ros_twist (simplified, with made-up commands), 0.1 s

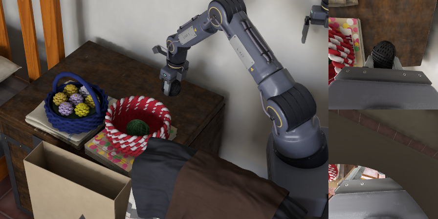R 441 66 1012, 0 0 -100, 0 -100 0, 110. L 453 564 734, 7 8 -99, 82 -58 1, 41. Camera -1143 495 2038, 75 4 -66, 9 -99 4

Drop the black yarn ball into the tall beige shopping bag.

right_twist: {linear: {x: 0.000, y: 0.000, z: 0.000}, angular: {x: 0.00, y: 0.00, z: 0.00}}
right_gripper: {position: 0.110}
left_twist: {linear: {x: -0.116, y: 0.060, z: 0.127}, angular: {x: 0.00, y: 0.00, z: 0.46}}
left_gripper: {position: 0.041}
